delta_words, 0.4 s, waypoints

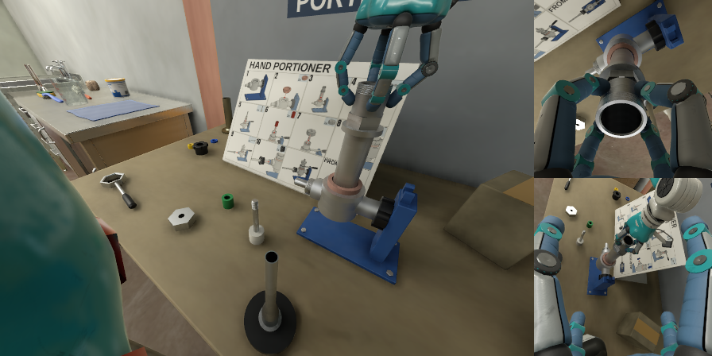R 239 -167 38, -48 53 70, 87 16 47, 126, tips 0 -73 123, 72 0 123, 0 72 123, -72 0 123. L 144 52 266, 0 100 1, 94 0 -33, 35, tips 0 23 122, 25 0 123, 0 -25 123, -23 0 123. Base. Head 44 35. Camera 1241, 0 58 82, 100 0 0

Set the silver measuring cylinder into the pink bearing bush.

R right 0 tipaway 0 L left 1 down 45 close 14t500484492i475500488m498525488r522500489 B500500500
